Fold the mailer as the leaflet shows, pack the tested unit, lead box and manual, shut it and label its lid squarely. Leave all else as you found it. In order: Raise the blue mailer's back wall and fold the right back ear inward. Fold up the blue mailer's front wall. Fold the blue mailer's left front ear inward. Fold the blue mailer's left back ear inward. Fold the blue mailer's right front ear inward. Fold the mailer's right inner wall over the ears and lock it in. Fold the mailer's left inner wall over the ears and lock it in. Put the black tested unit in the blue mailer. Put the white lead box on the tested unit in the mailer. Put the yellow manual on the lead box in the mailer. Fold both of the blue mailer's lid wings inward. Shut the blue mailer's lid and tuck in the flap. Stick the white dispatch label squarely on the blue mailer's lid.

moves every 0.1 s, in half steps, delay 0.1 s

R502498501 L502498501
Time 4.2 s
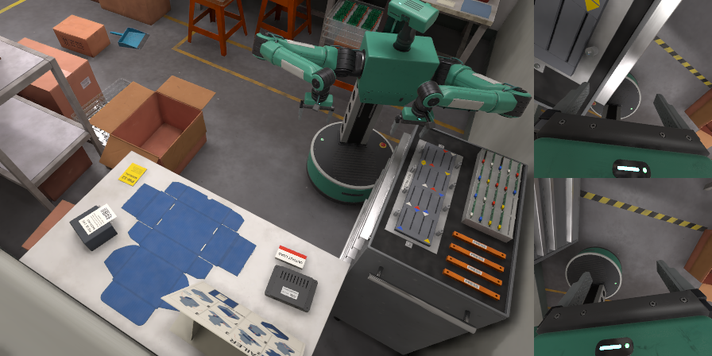C555 R567764510501600501400501509110e512726583 L659756485501600500400501509110e750715495

R502496501 L502496501
R503490503e501490498 L503490503e498494499
R503480503e501482498 L503482503e498484499
R504472502e501472498 L503472503e498476499
R502466501e502466496 L502466501e498470499
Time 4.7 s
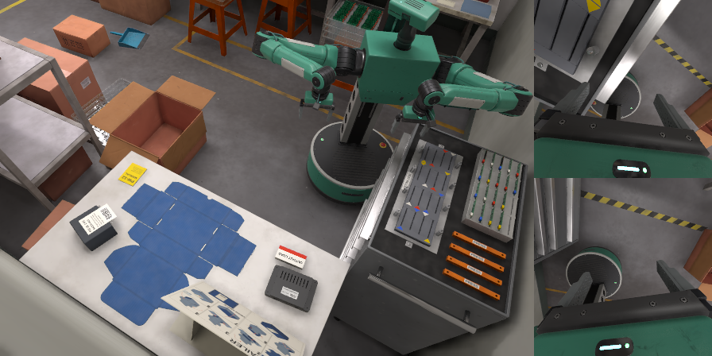C555 R567761510501600501400501509110e512724583 L659753485501600500400501509110e750713495

R502458501e502462496 L502458501e498464499
R501452503e502458496 L502452501e498460499
R503450503e502456496 L503452503e498458499
R503452503e502456496 L503454503e498458499
R502458501e502458496 L504458502e498462499
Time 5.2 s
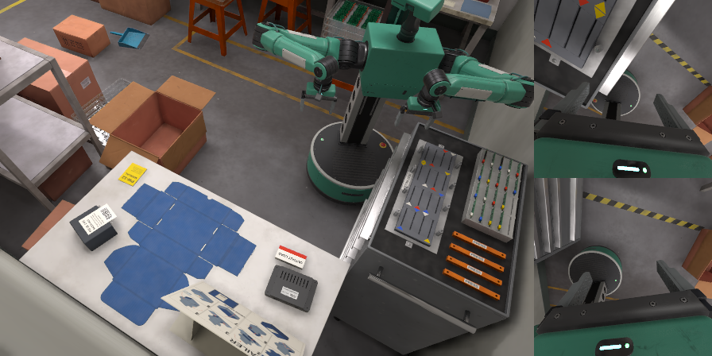C555 R567750510501600501400501509110e512714583 L659741485501600500400501509110e750703495

R502458501e502460496 L502458501e498464499
R502460501e501462498 L501462503e498464499
R503462503e501462498 L503464503e499466497
R503460503e501460498 L504460502e499464497
R503458503e501458498 L504458502e499462497
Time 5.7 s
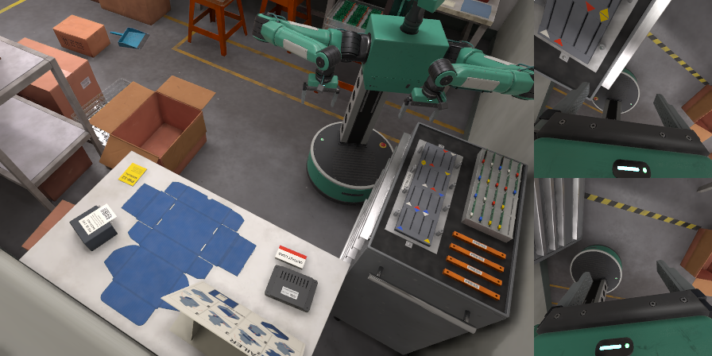C555 R567739510501600501400501509110e512704583 L659731485501600500400501509110e750692495

R502456501e502456496 L501456503e498460499
R502458501e502458496 L501458503e498462499
R501458503e502460496 L502460501e498462499
R503458503e499460497 L504460502e499462497
R504456502e500456496 L503456503e499460497
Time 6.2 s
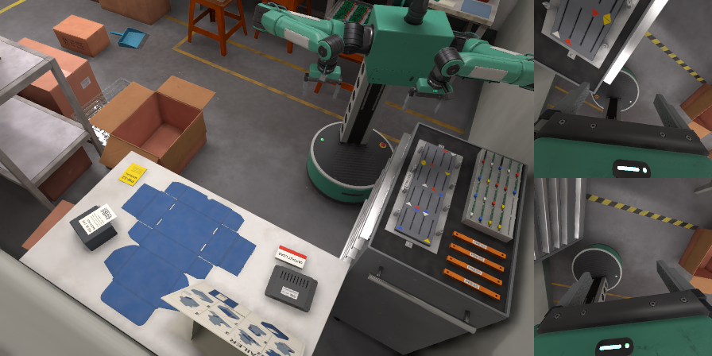C555 R567728510501600501400501509110e512693583 L659720484501600500400501509110e749682495

R504454502e502452496 L503452503e498456499
R503454503e501454498 L504454502e498458499
R501454503e501456498 L504456502e498460499
R502456501e502458496 L501458503e498462499
R504460502e502460496 L501460503e498462499
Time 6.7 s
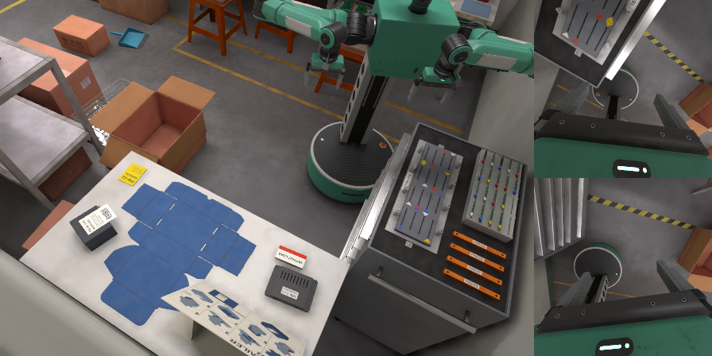C555 R567717510501600501400501509110e512681583 L659708485501600500400501509110e750670495

R503462503e500460496 L504462502e499464497
R501456503e501456498 L504456502e499460497
R504452502e502454496 L503454503e498458499
R504454502e502456496 L503456503e498460499
R503460503e502458496 L503460503e498462499
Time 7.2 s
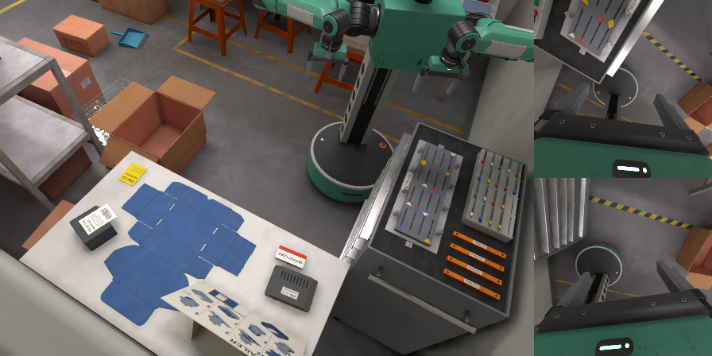C555 R567706510501600501400501509110e512670583 L659697485501600500400501509110e750659495

R501458503e501460498 L502458501e498462499
R501460503e502460496 L502460501e498464499
R504462502e500460496 L503462503e499466497
R504458502e500458496 L503460503e499462497
R503456503e501456498 L504458502e498460499
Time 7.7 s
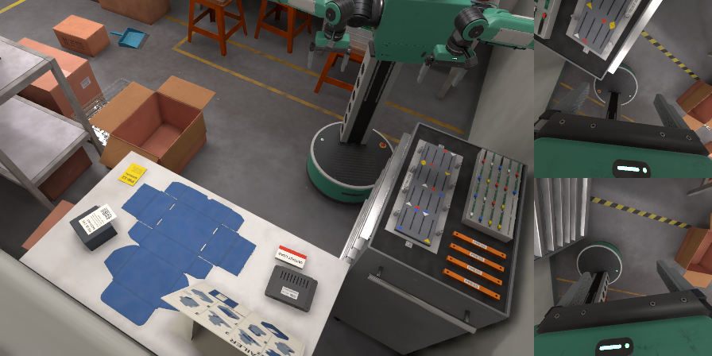C555 R567696510501600501400501509110e512660583 L659687485501600500400501509110e750649495

R503460503e501458498 L504462502e498462499
R503470503e499462497 L503468503e499468497
R504478502e500472496 L503476503e499476497
R502486501e502482496 L502488501
Re502494496
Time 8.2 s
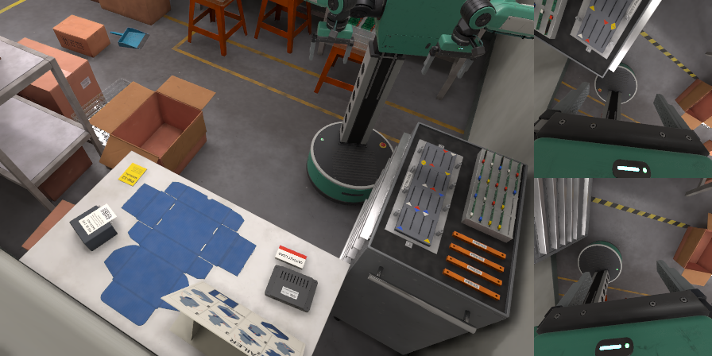C555 R567688510501600501400501509110e512650583 L659679485501600500400501509110e750639495

hold
L503496503
hold
hold
B501499500
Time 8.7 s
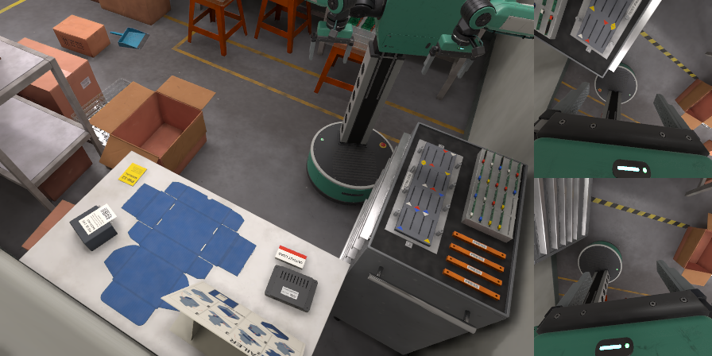C555 R567688510501600501400501509110e512650583 L659679485501600500400501509110e750639495

B504496498
B508491496
B514486494
B519480491
B524475489
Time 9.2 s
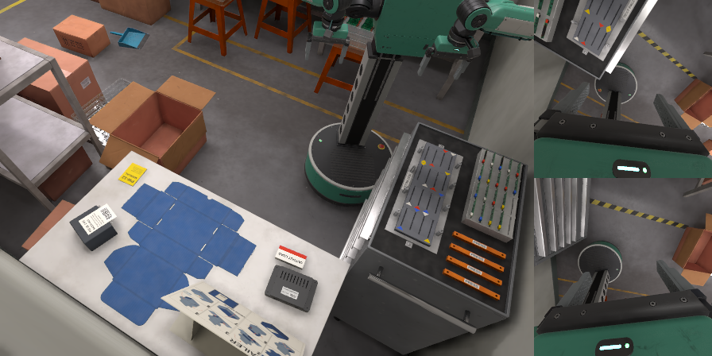C555 R563687508500600501400500510110e508650582 L655679482501600500401501510110e745639491

B528470487
B532465485
B535461483
B539458481
B542455480
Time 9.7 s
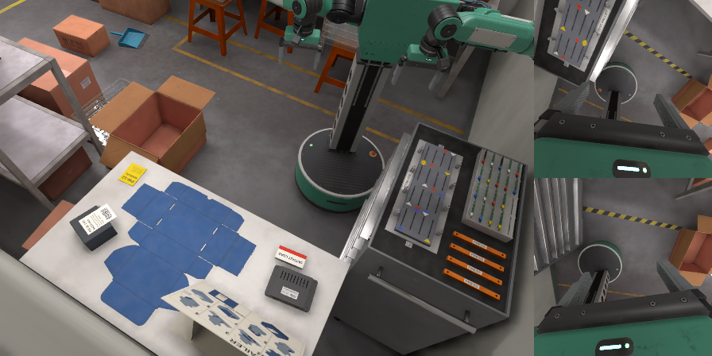C555 R536687499501600501401501515110e489650576 L626679467501600500401501516110e720639474

B545452479
B547449478
B548448477
B549446476
B549446476
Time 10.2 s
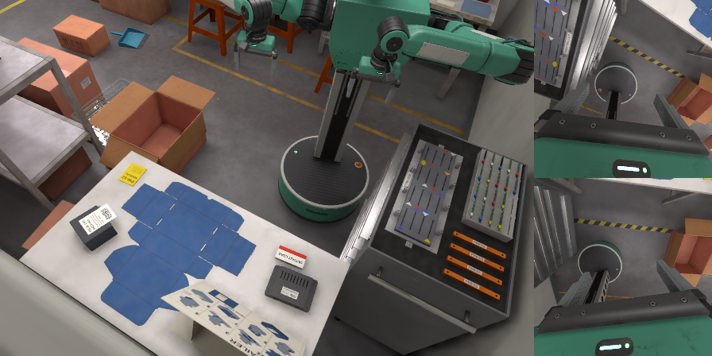C555 R498688488501600501403501523110e458650570 L585679450501600500403501524110e681639449

B549446476
B549447477
B548448478
B546450478
B544452479
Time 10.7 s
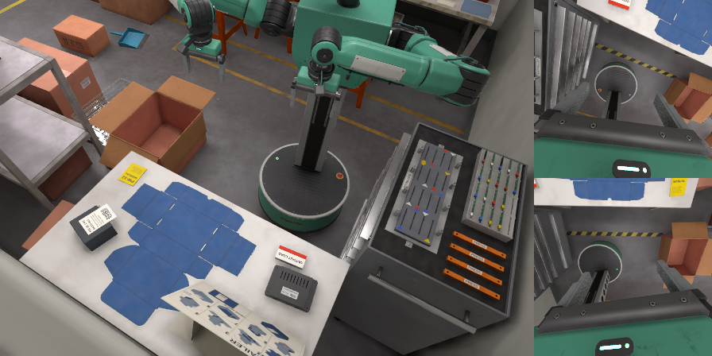C555 R457687481501600501405501532110e424650566 L541679435501600500405501532110e636638426

B541455480
B538459482
B535463483
B531467485
B527471487
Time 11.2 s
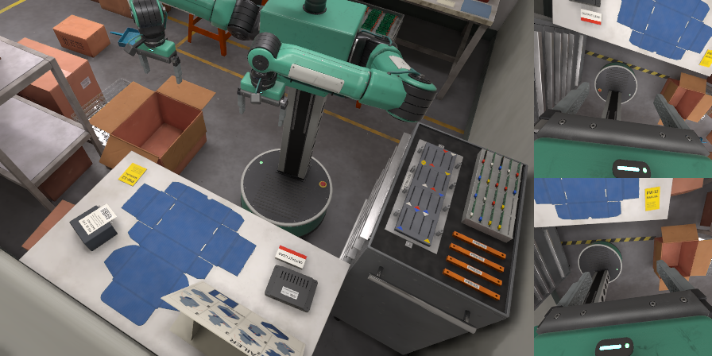C555 R424688478501600500408501538110e397650564 L504679426501600500408501539110e598638410

B522476490
B518481492
B513487494
B507492496
R508496502
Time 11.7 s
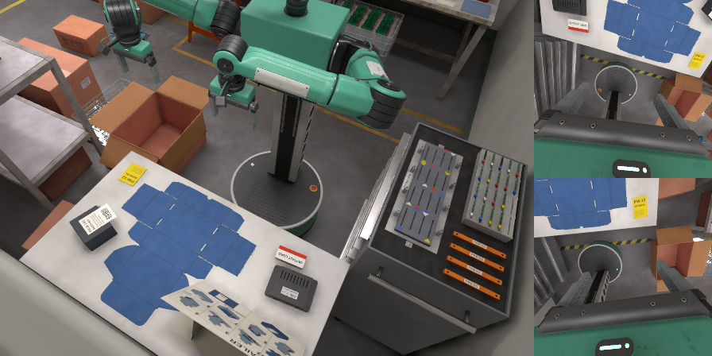C555 R409688477501600500409501541110e382649564 L487679423501600500409501542110e578638403

hold
hold
hold
hold
hold
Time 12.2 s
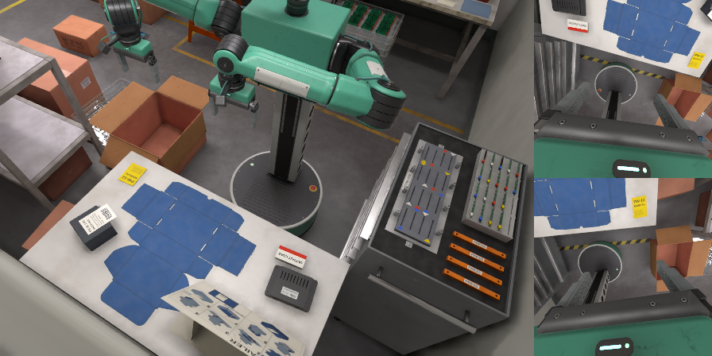C555 R409687477501600500409501541110e381649565 L487679423501600500409501542110e576638402

hold
hold
L505498503
R504498502 L503500503
L497504505504496502500
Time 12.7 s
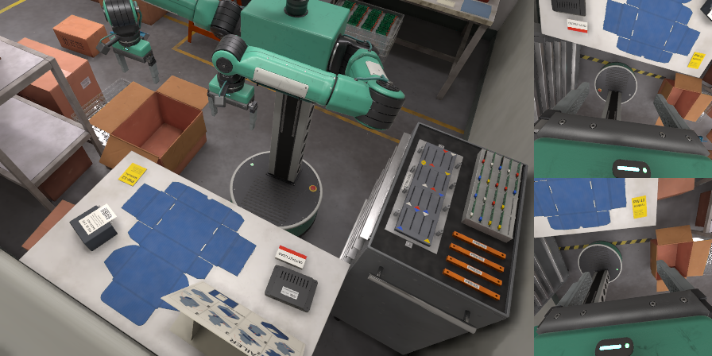C555 R409687477501600500409501541110e381650565 L487679423501600500409501542110e576638402

L488512512510492502500
L480518519515486505500e488514497
L473526529521480507500e488514497
L465530537527474508500e487520494
L458534542534468507500e484528492
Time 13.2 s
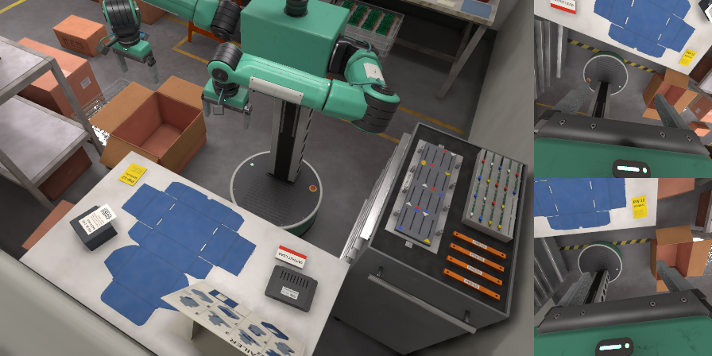C555 R409688477501600500409501541110e381650565 L481684428496599513405493530110e574641402

L449536549541462506500e479534493
L440536554548454505500e477540492
L433534555554446503500e476546491
L427530554558440498500e475546493
L419528551565434493500e472552494
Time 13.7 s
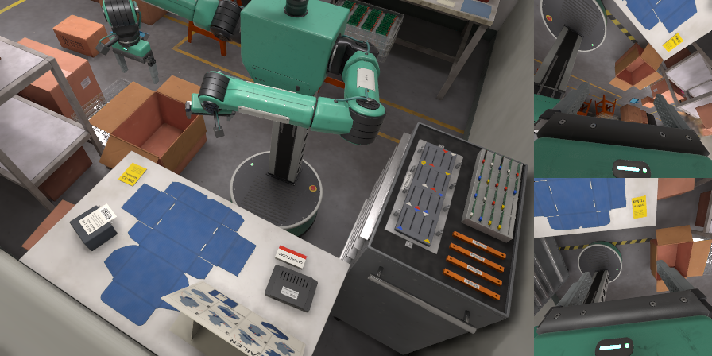C555 R409688477501600500409501541110e381650565 L465694441480586548402487483110e569649400

L410526542572426487500e469558495
L402526530577420481500e469564497
L399530513582418474500e470564499
L399536495587414470500e469568501
L398546477592410463500e472574503
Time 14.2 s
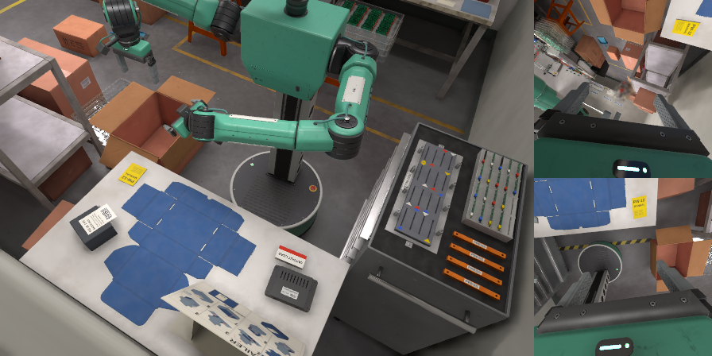C555 R409688477501600500409501541110e381650565 L439702449449549570439536430110e561664399

L403562457596408459500e469576505
L411584439598408455500
L423604429601408454500
L432616427607406455500
L447624425611404454500
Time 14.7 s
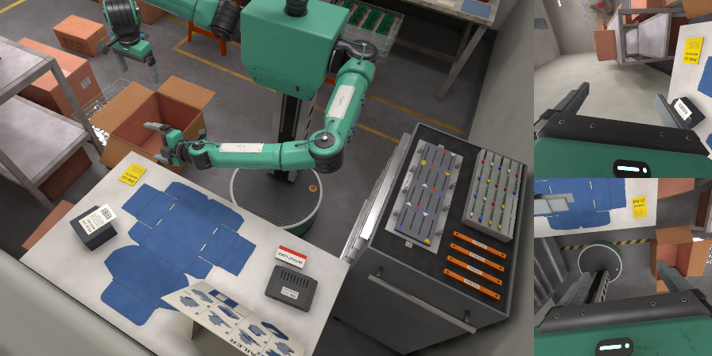C555 R409688477501600500409501541110e381650565 L415723436413526542517596477110e553683401

L467636428612404457500
L491654439610402458500e470584532
L514670451604402460500e470580537
L536676470597402461500e471574539
L557678491591402460500e474572543
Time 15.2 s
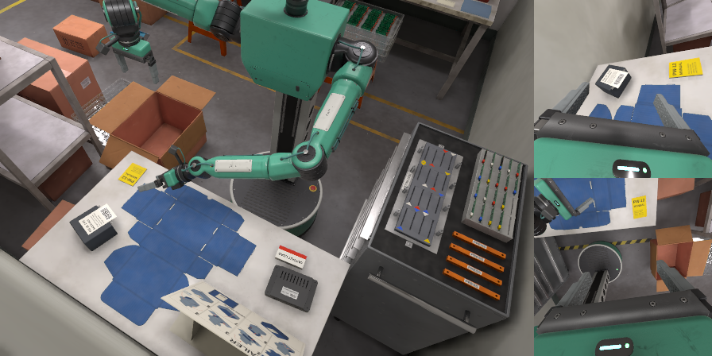C555 R409687477501600500409501541110e381650565 L410764419412546493520550584110e546704409

L573664505580406460500e477562540
L566600471555414466500
L555530424533424471500
L551490409523434473500e489496506
L556486422523444473500e491498505
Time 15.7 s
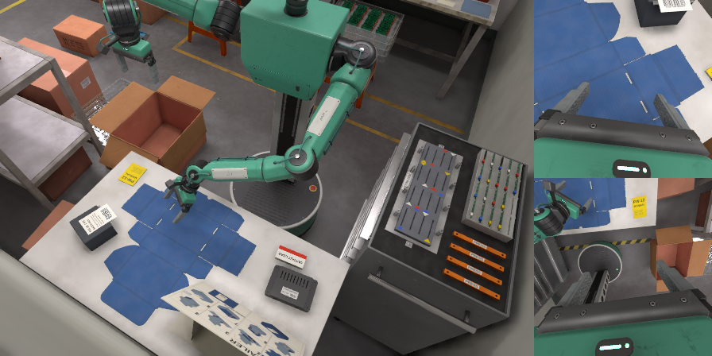C555 R409687477501600500409501541110e381649565 L425791409448580470452502588110e542716416

L557488443522450475500e496500505
L556488460522456477500e492498503
L552488473520462481500e492498503
L546488482519470482500e491498505
L540492490518476484500e491500505
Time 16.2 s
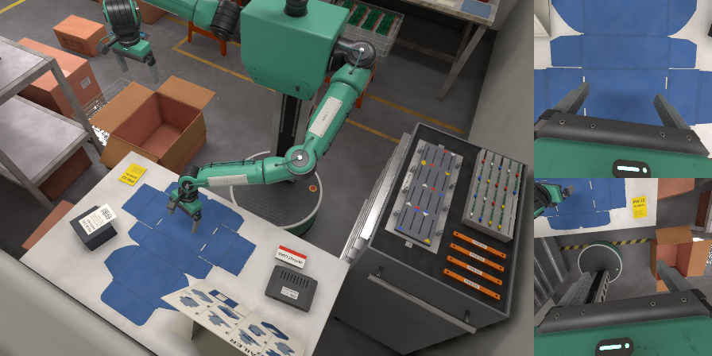C555 R409687477501600500409501541110e381650565 L438788396479594472421500561110e541716416

L531492495515480487500
L523492497510484492500
L516492499507490494500
L511496501
hold
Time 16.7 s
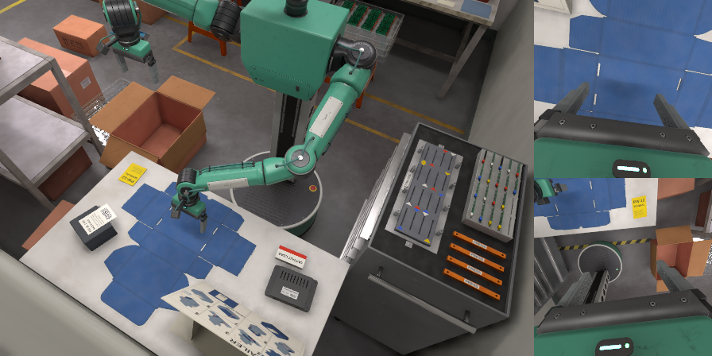C555 R409688477501600500409501541110e381650565 L444787395491598481413502549110e541715416

L504498502500500500500
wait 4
L504496502
L505496503
hold
hold
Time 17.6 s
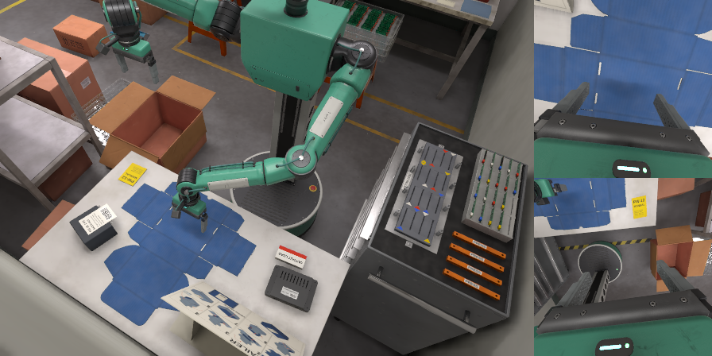C555 R409688477501600500409501541110e381650565 L445787395492598481413502549110e541715416

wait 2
R504498500
R508500497499502497500
R511502494498502495500
R515504491497504492500
R519506487497504488500
R523508484496506485500
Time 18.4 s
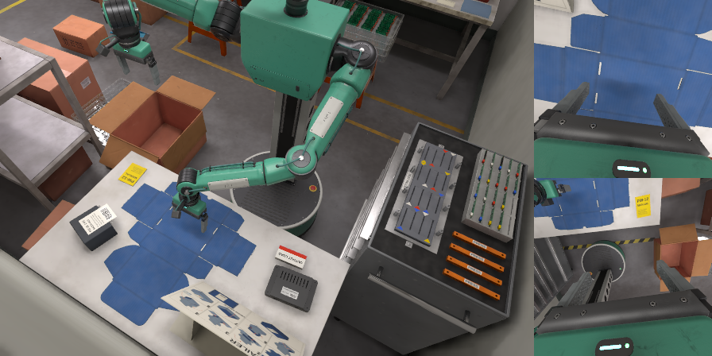C555 R410688476505600499410504543110e381650564 L445787395492598481413502549110e541715416

R526510481495508482500
R530510478493510481500
R533510476493510477500e493518490
R535508472492512474500e492522488
R537508468493516472500
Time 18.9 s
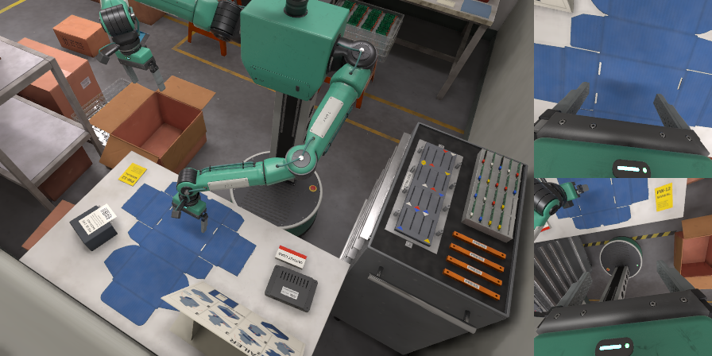C555 R417691470521597494415522549110e380652562 L445787395491598481413502549110e541715416

R539506467493518468500
R541504464492520465500
R538502460493524464500e494524489
R537498458496526461500e492528488
R534496454495528458500e494526489
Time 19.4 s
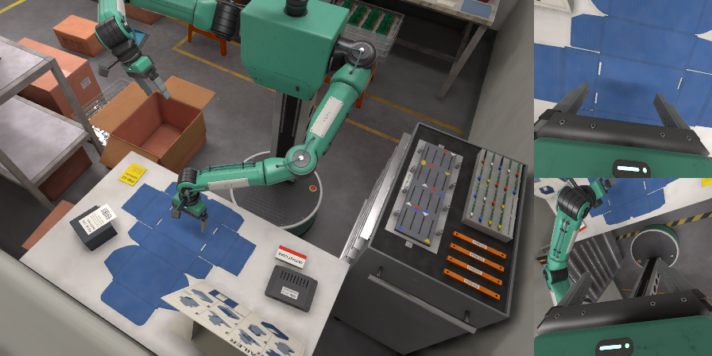C555 R426693460547587482436547560110e379657560 L445787395491598481413502549110e541715416

R530492450496532456500e495524491
R523488449499534453500e494526493
R514486445500538452500e495528491
R504486443501542450500e496530494
R495488440504544449500e496532494
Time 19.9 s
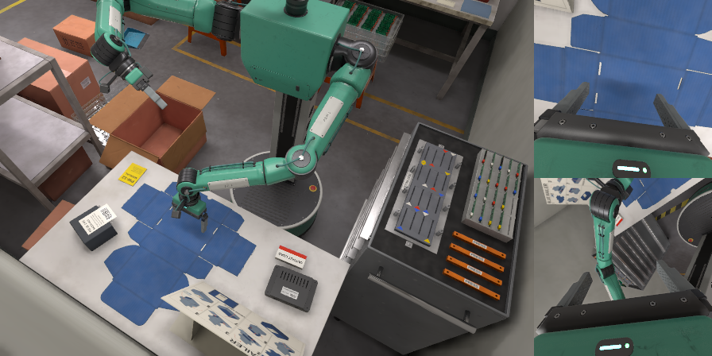C555 R432691447570562463481566573110e377664559 L445787395491598481413502549110e541715416

R480488438505546445500e496534498
R467492438508550444500e497534501
R451498440510552445500e498528504
R436506442513554444500e497530501
R421518446513556442500e497532505
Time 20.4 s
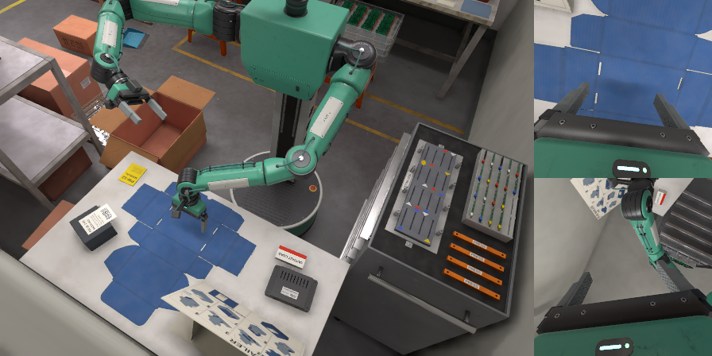C555 R425689430569529434545554571110e377672559 L445787395492598481413502549110e541715416

R407530453516560441500e501534507 Le494502504
R395542460519562440500e502532505
R385556473521564441500e503530508
R374574486522566442500
R369590503522568442500
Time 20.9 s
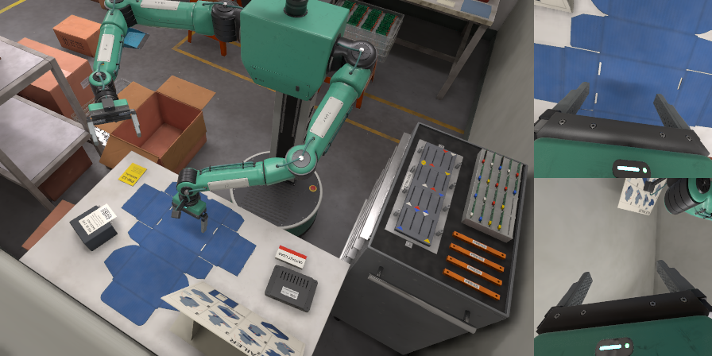C555 R398699418536513407593504536110e377680561 L445787395492598481413502549110e541715416

R366604518524570443500
R382604512524574434500
R426570475513568424500e496532452
R477530434501556426500e492522417
R507498413492548430500e493514400
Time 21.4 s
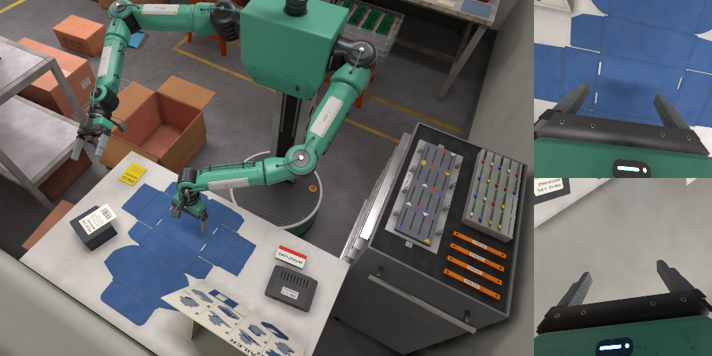C555 R367724417486527405580446473110e377688560 L445787395492598481413502549110e541715416

R519486412488546435500e498506395
R523482421485548438500e502500395
R527476427482548439500e507494393
R532474431480548442500e512490398
R534468436479546446500e516482397
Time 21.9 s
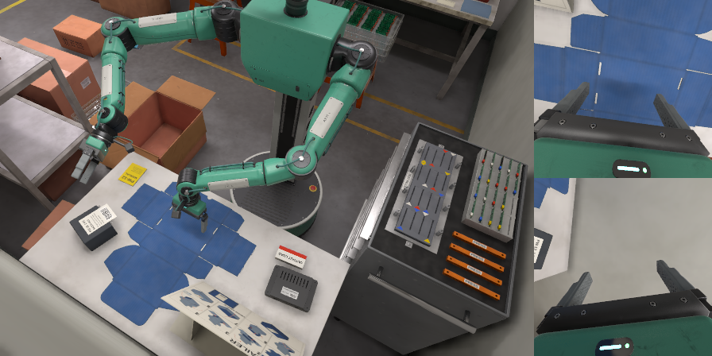C555 R369723397466532412525413458110e377689535 L445787395492598481413502549110e541715416

R538464442476546452500e520480404
R539458450473548454500e526474402
R542456456471548458500e529470408
R536452466469548462500e531470418
R519454482467550467500e531470428
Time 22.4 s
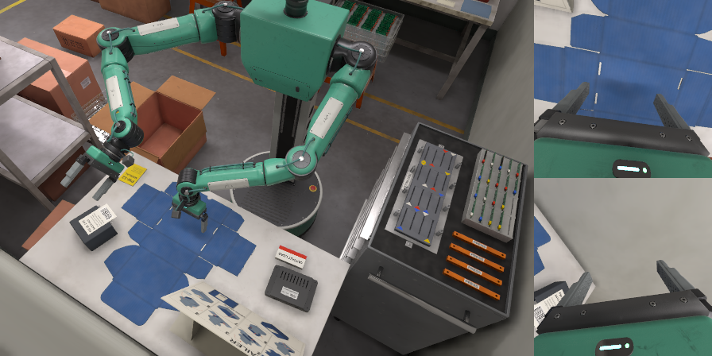C555 R379714380444536425462409485110e383682510 L445787395492598481413502549110e541716416

R496460505463554476500e528470440
R477464522462560482500e523476449
R465474537462564482500e525482456 Le495500502
R461506550466572473500e526496457
R465550567476580462500e527520455
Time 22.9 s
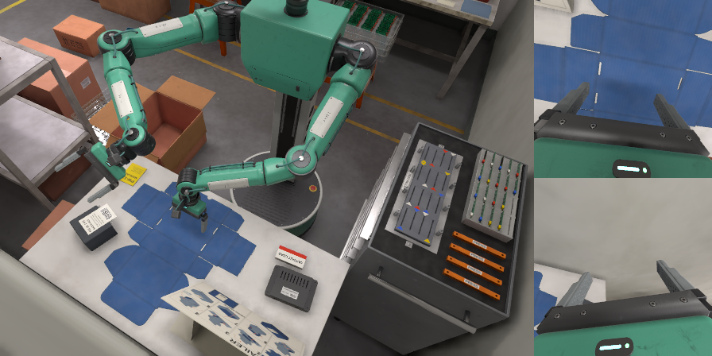C555 R376705382419531451448424538110e389675496 L445787395492598481413502549110e541715416

R479590570493574453500e526544463
R498608552511550448500e522548471 Le495502506
R514610531522522444500e516540479 L502496501
R527600513523502445500
R531586503518494447500
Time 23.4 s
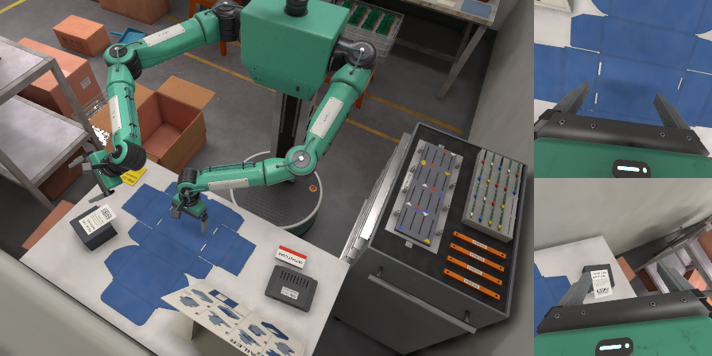C555 R372728395423564496450444566110e394683489 L445787395492598481413502549110e541716416

R537580502515492449500
R538568500509490451500e509528489
R540558499507490452500e509522489
R540550499504492458500e510524492
R539542496501494461500e511522490
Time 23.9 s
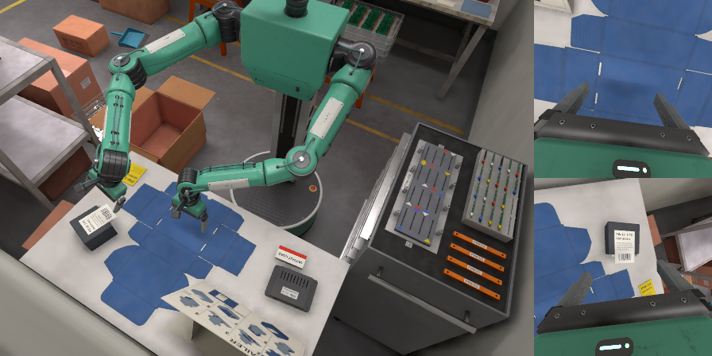C555 R381748395461592502424467555110e396691488 L445787395491598481413502549110e541716416

R537536497499494464500
R532528497497494468500
R528524496497496472500
R524518496497498479500
R523514497496498480500
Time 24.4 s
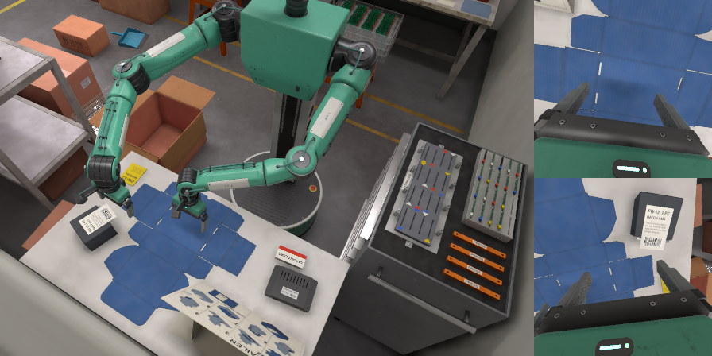C555 R390758394492600500414493551110e397697488 L445786395492598481413502549110e541716416

R519510498497498483500
R514506498497498488500e507502490
R512504499497498492500
hold
hold
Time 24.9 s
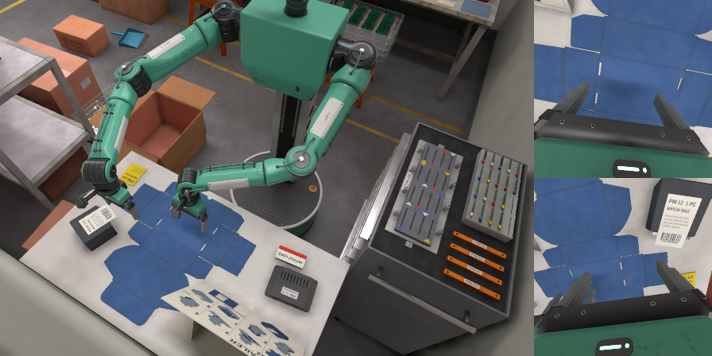C555 R394761393505600497413506550110e397699488 L445787395492598481413502549110e541716416

hold
hold
hold
R505496503
R507494503
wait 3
R501544503 L504536502
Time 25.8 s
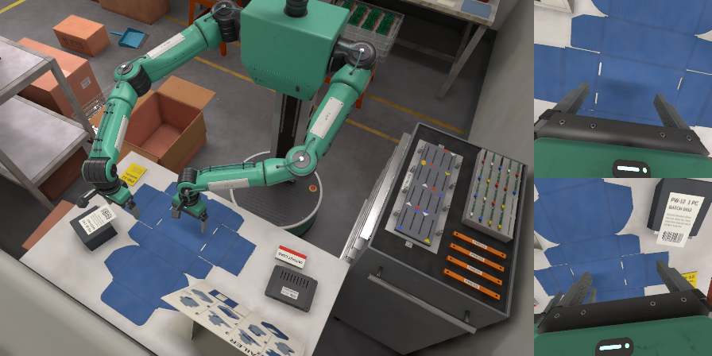C555 R394761393506600496413507549110e397699488 L445786395492598481413502549110e541716416

R503588503 L504570502500500500495
R503612503501500498500 L503556503
R503606499 L502516501
R504604502 L504498502
R505596503e545538470
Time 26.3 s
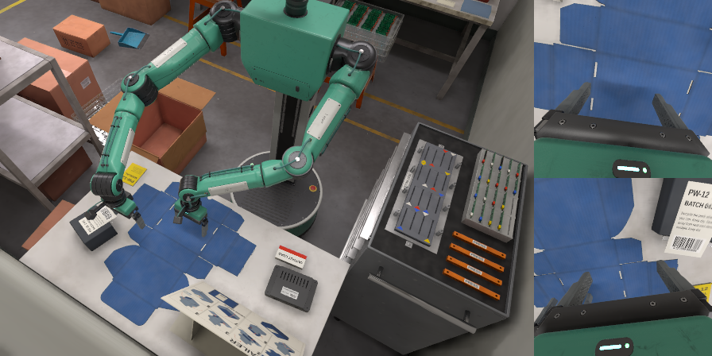C555 R394782393507600497414508550110e402709486 L445797395492598481413502549105e540720419

R503558503
R501518503
hold
hold
hold
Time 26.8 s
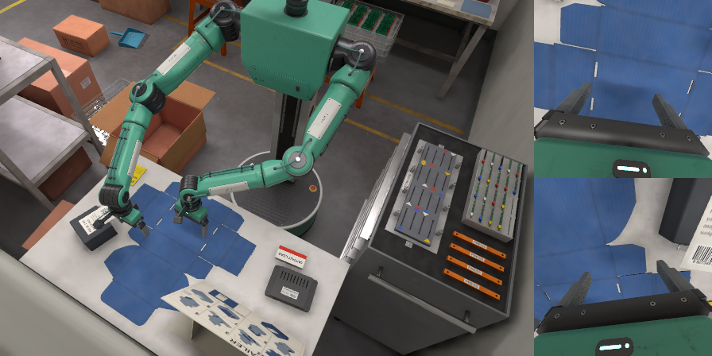C555 R394796393507600497414508550110e407714483 L445797395492598481413502549105e540720419

hold
R504540500 L500542500
R507578499501500503500 L496580500
R508572502 L497574503
R504536500 L499538502
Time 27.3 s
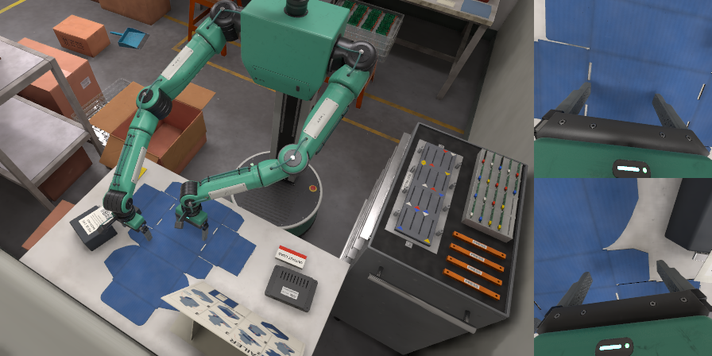C555 R395805393506600497414507550110e413718480 L444805395492598481413502549105e536724424

R503520503 L503520503
R505516504 L505520503
R503510503 L507522503
hold
hold
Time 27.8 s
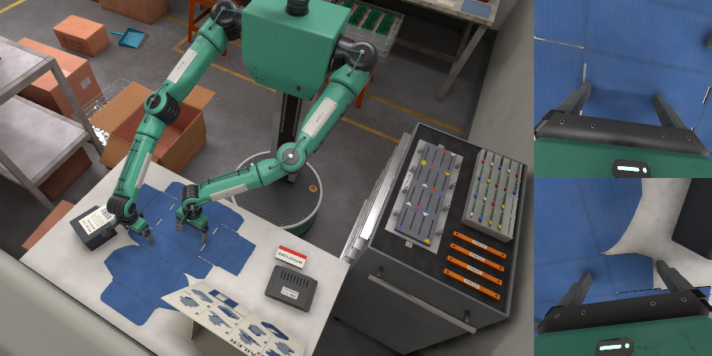C555 R395811393505600497414506550110e419720476 L443810395489598481413500549105e534726427

hold
R506502501 L505522504
R510500498 L505526504
R513498495
R514496493
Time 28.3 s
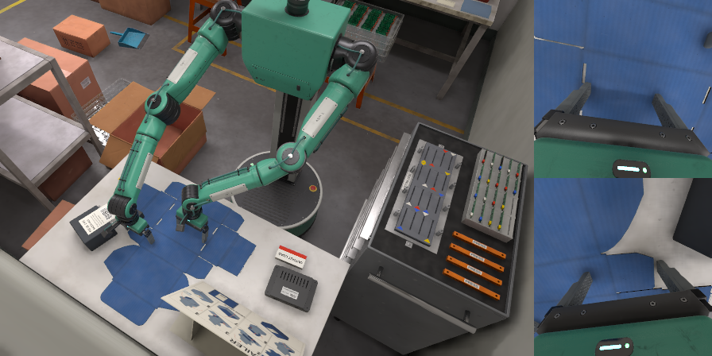C555 R396811393505600497413505550110e420720475 L443810395489598482413500549105e534726427

R509488495499500497500
R511478496
R514464493497500497500
R519458491496500494500
R525456489494500489500
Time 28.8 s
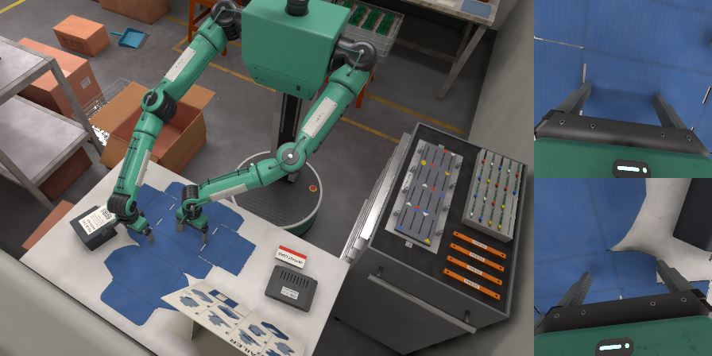C555 R397806392506600497414506550110e417719477 L443810395489598482413500549105e534726427

R528456487491498485500
R534460483490498480500e482490509
R540464481488500479500
R546478477491500482500
R549494474493498486500
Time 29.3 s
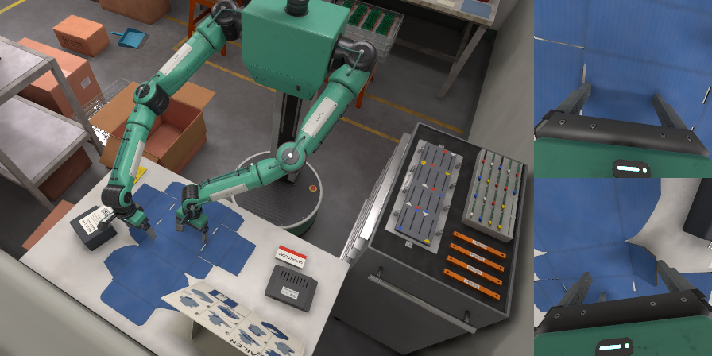C555 R402795389517598489415520549110e410716482 L443810395489598482413500549105e534726427

R553512472
R550528472497500492460
R529540485499500497460 L504526506
R504546502502500501460
R483548514503498503460
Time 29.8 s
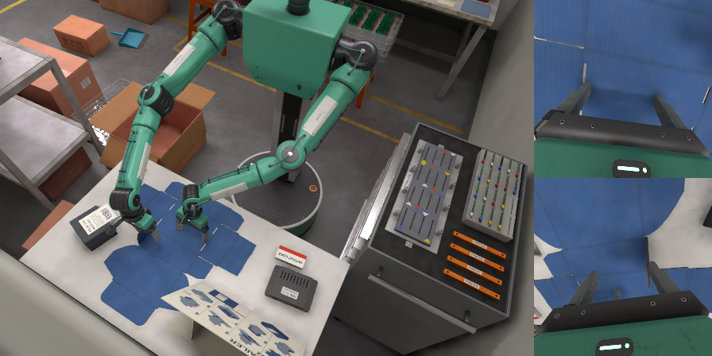C555 R410792384515599491415517550072e414715477 L443810395489598481413500549105e533726428

R470544522503498508460
R465538523504500511466
R461534526507500514500 L507526503
R461532528509500515500
R458538529510500516500
